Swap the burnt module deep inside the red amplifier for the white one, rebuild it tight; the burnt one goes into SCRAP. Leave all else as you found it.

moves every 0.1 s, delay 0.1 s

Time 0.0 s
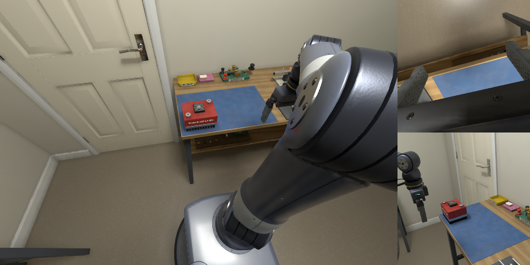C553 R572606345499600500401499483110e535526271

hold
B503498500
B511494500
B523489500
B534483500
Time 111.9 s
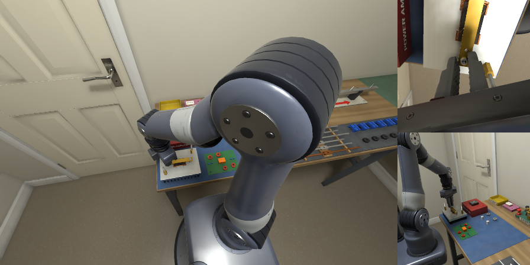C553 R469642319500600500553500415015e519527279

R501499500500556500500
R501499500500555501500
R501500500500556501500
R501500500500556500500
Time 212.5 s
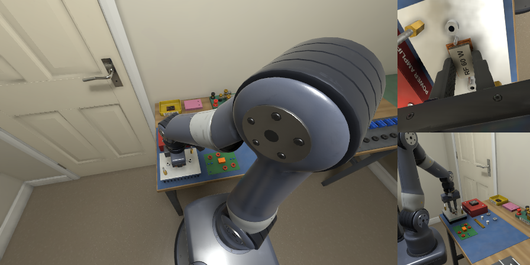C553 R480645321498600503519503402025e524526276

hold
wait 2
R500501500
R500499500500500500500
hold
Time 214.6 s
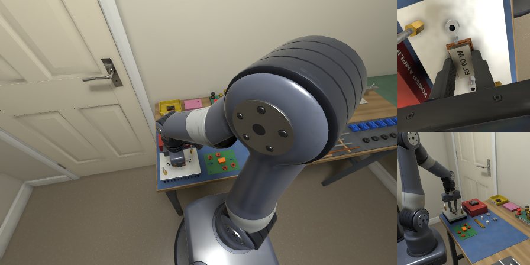C553 R480645321500600500519500402025e523526278

hold
R502502499
R502502498
R501502498
R500502499
R499502499
R499501500
R499501501
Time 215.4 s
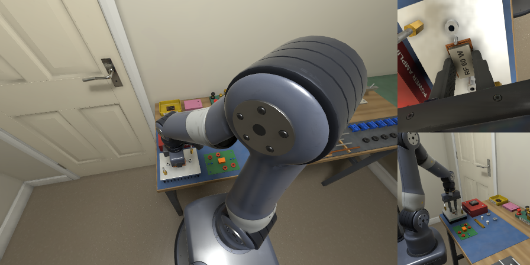C553 R480645321500600500519500402025e522526278

R499502501
R499502502
R500502503
R500501502500501500500
hold
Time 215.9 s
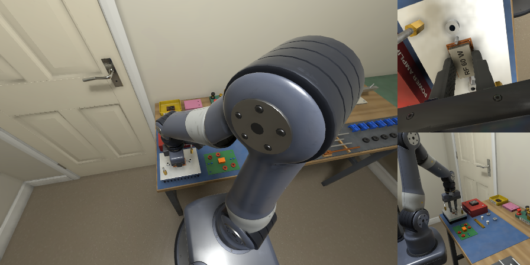C553 R480646321500600500519500402025e522526279

R502502502
R502502501
R502501500
R503501500
R503502499
R502502498
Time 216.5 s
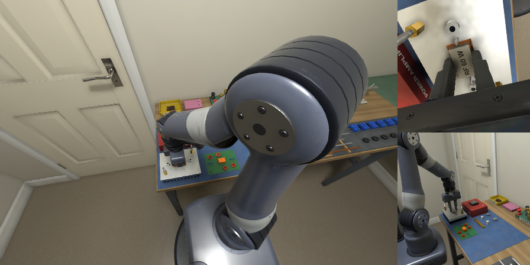C553 R480645321500600500519500402025e523526278

R501502498
R501502497
R500502497
hold
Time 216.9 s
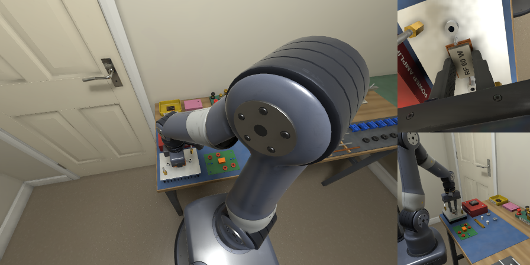C553 R480645321500600501519501402025e523526278

R499502497
R498501498
R498502498
hold
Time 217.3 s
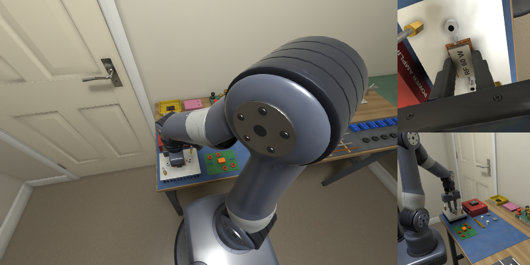C553 R480645321500600500519500402025e522526278

R500502499500499501500
R501501500
R502501501499498500500
R502502501499499500500
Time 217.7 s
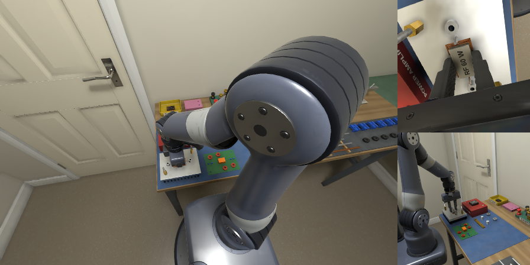C553 R480645321500600501519501402025e523526278

R502502501500501500500
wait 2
R502501500
R501501500
R501502502
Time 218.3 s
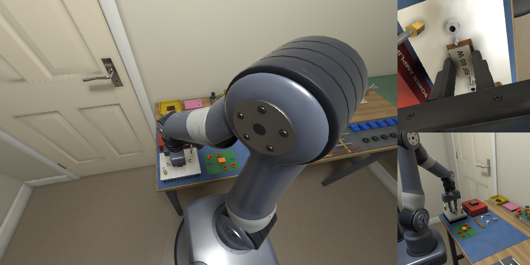C553 R480645321500600500519500402025e523526278

R502502502
hold
R502502504
R501500501500500500500
hold
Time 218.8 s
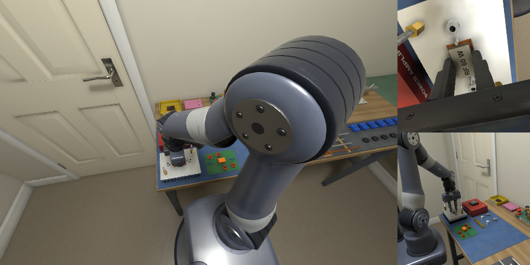C553 R480645321500600499519499402025e523526279

hold
hold
hold
R499498501503500503500
R498497501506500505500
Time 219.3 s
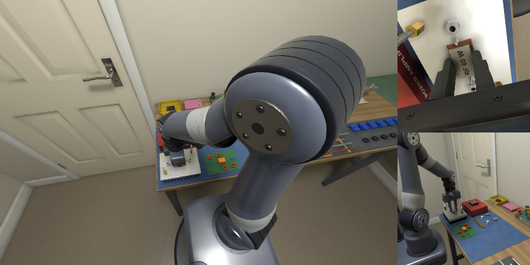C553 R480645321500600500519500402025e523526279

R498499501
R499501502
R500501501
R501502500
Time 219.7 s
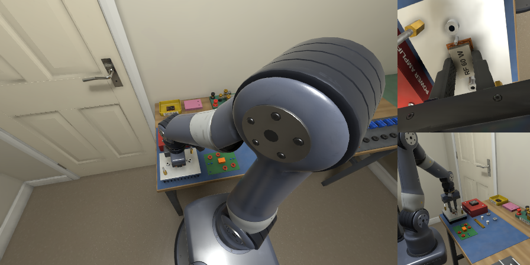C553 R480645321496600504519505402025e524526277

R502502500499500499500
R501503500497500497500
R501504500497500497500
R500504501498500499500
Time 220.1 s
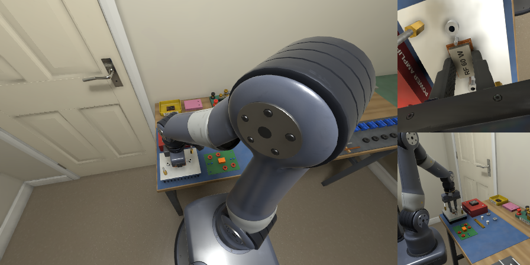C553 R480645321499600501519501402025e523526278

hold
R500503500500500500500
hold
hold
R500501501
R500499501
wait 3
